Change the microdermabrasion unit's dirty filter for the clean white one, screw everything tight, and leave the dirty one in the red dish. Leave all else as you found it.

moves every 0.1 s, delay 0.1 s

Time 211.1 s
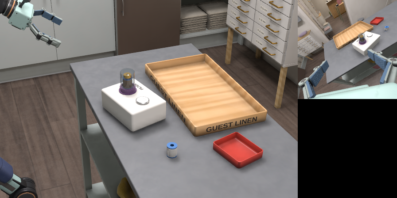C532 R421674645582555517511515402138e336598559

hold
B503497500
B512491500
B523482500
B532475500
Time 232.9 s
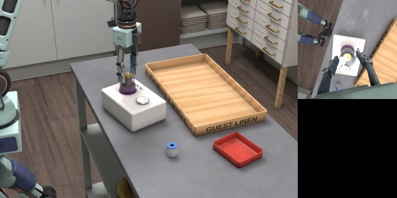C532 R483703624500600500560500580068e405601598

R500500500500554500500
R500500500499555500500
R500500500499556500500
R500500500500555499500
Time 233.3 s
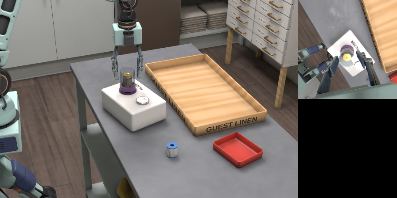C532 R483703624500600500600500498068e404602602

R500500500500555499500
R500500500499555500500
R500500500499555500500
R500500500500551500500
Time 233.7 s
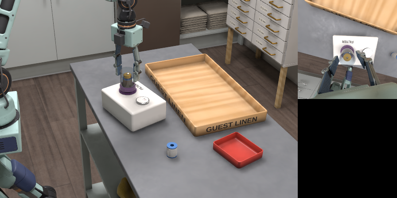C532 R483703624500600500573500432068e403603605

R499500500500532500500
R500500500500511500500
hold
hold
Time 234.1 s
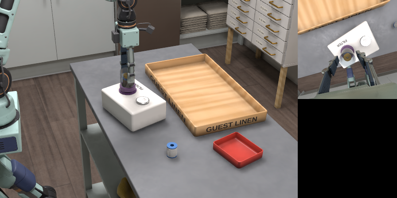C532 R482703624500600500531500405068e402603607

R500500500500500500460
R500500500500500500460
R500500500500500500460
R500500500500500500460
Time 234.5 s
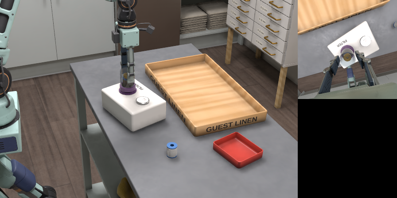C532 R483703624500600500532500405056e402603607

R500500500500500500460
R500500500500500500490
R500500500500497500490
R500500500500483500490
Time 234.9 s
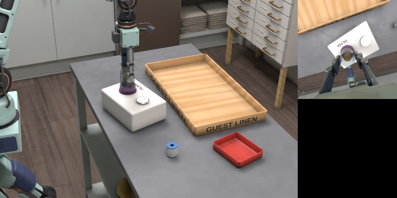C532 R483703624500600500533500406051e402603607

R500500500500466500500
R500499500500454500500
R500499500500448500500
R500499499500445500500
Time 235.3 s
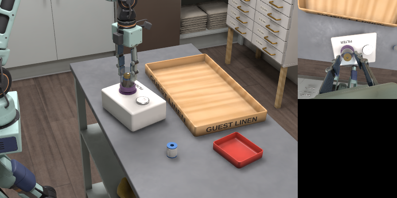C532 R482703624500600500576500436051e402603605

R500499499500445501500
R500499499500445501500
R500499499501445501500
R501499499501444501500
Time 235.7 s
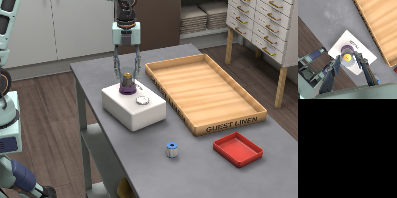C532 R482703624501600500597499524051e404601599

R501499499500445501500e503500496
R501499499500445501500
R501499499500446501500
R501499499500446501500
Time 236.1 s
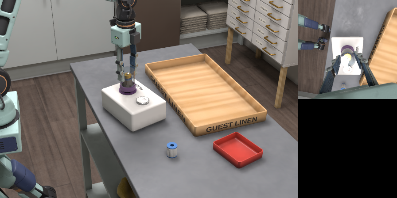C532 R482703624501600500556499583051e404601597

R501498499500445501500
R501498499500445501500
R501498499500445500500
R501498500500445500500
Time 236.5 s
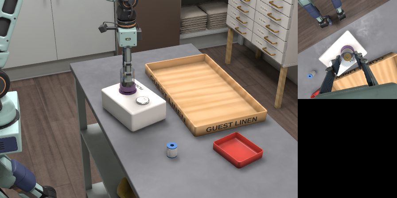C532 R482703624500600500476500597051e406601594

R501498500500445500500
R501498500501444500500
R501498500501445500500
R501498500501445501500
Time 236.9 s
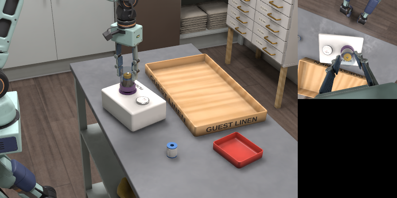C532 R482703624500600500412500547051e407601592

R501498500501445501500
R501498500501445501500
R501497500501445501500
R501497500501445501500
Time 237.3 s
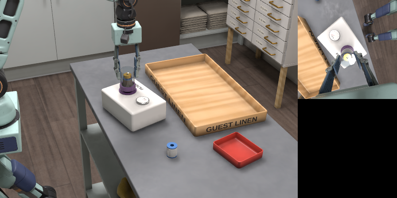C532 R482702624501600500410501456051e408600588

R501497500500445502500e503501498
R500497500500445501500
R500497500500445501500
R500497500500444501500
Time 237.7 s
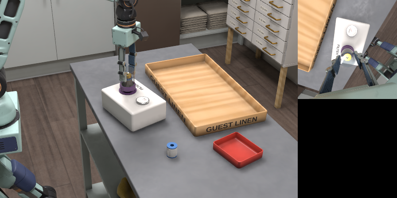C532 R483702624501600500462501408051e409601587

R500497500500447501500
R500497500500462500500
R500497500500477500500
R500497500500484500500e503501494
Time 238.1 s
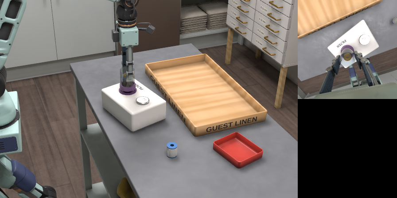C532 R483702624500600500531500405051e411601584

R500498499500485500500e509503482
R499501499500485501500e516506472
R500500500500488501500e516507472
R500499500500494500500
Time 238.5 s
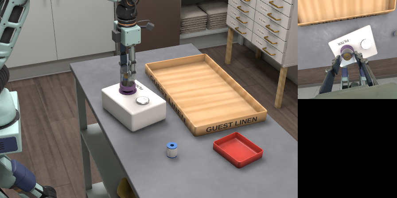C532 R483702623500600500549500413051e414602578

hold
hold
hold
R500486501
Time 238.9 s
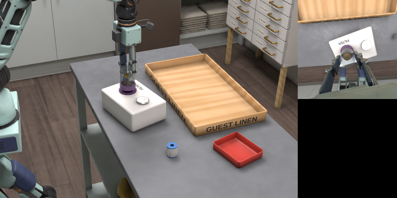C532 R483701623500600500551500414051e416603574

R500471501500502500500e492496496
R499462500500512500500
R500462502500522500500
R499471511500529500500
